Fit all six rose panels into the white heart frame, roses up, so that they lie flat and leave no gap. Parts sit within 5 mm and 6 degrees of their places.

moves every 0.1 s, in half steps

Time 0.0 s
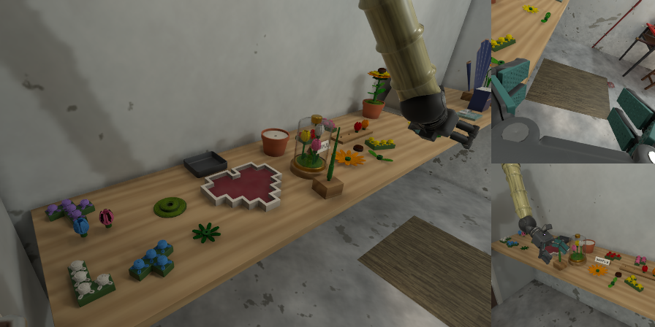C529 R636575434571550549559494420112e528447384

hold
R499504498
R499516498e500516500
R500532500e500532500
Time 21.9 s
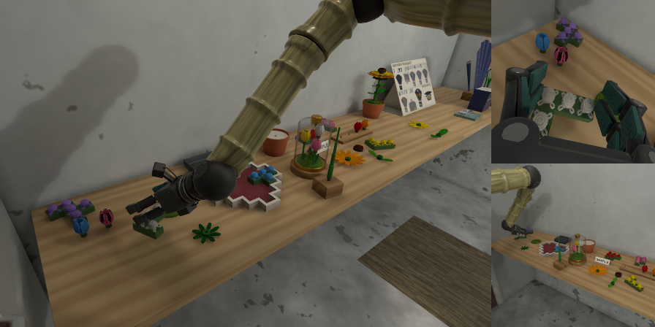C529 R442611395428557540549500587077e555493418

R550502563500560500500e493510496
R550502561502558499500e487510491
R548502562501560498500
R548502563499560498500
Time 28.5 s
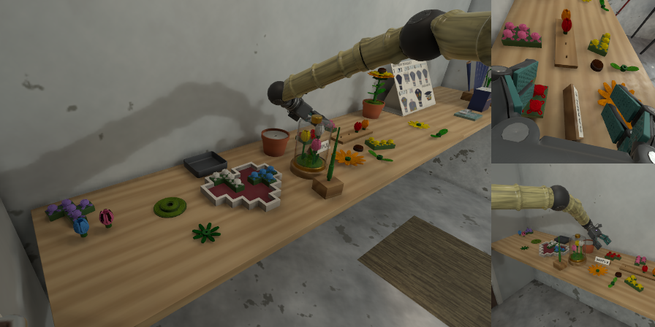C529 R578606533576557532539500408098e609513442

R608502510498510501500
R606506510498510501500
R606506510500508500500
R608508508500508500500
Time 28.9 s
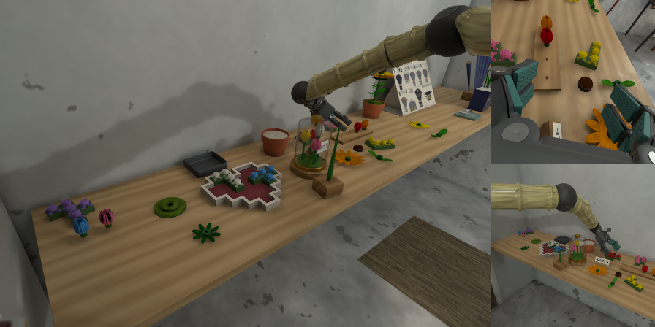C529 R602607535578557527533500406098e626511444

R608510508499508498500
R604512509501506498500
R600514508501506498500
R587512507500506500500
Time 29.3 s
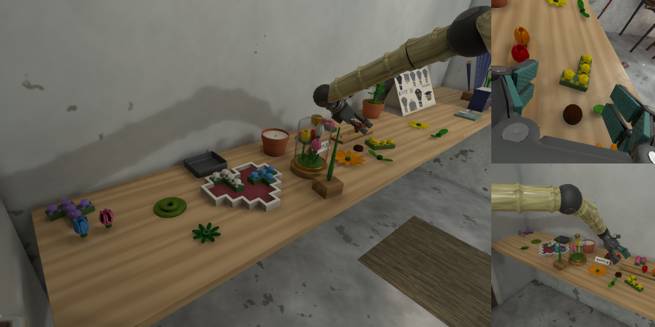C529 R625610537580556523528500404098e640511444

R568510504500504500500
R544506502
R525502501
R510500499500502500500
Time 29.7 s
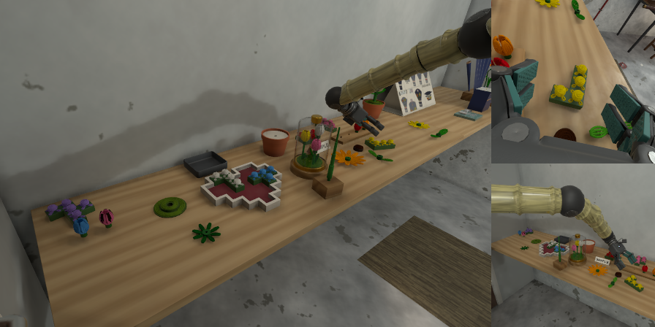C529 R636612539580556522526500403098e645512444

hold
R498498499
hold
R501498498500500500492
R508504498
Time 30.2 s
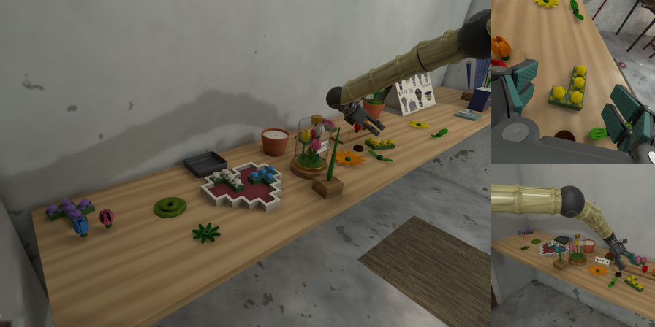C529 R637612539580556521525500403098e646512444

R515510500500500500482
R521518502
R524522504
R521524502
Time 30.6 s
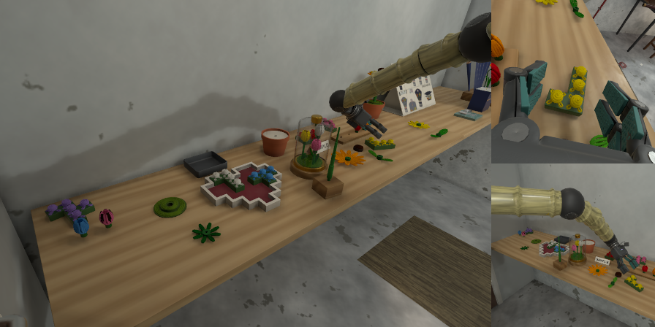C529 R641616539580556521525499403080e646514443

R515526502
R506526500
R502522499
R499516498
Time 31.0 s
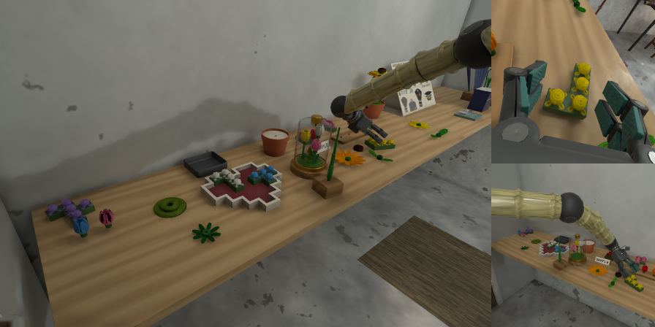C529 R643622540580556521525500403080e645518443

R499510498
hold
R499498498502500499460
R498496499500500500460
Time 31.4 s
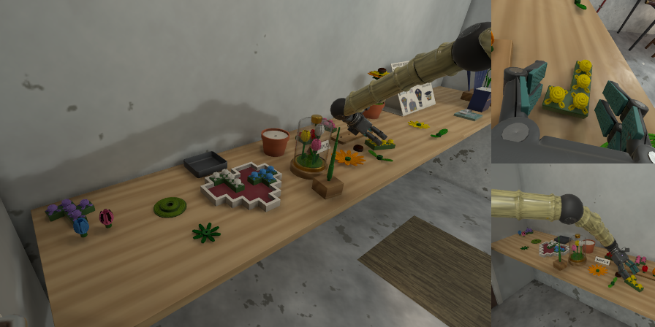C529 R643623540580556521525500403077e644519443

R497494497500500500460
R497494497500500500477
hold
hold
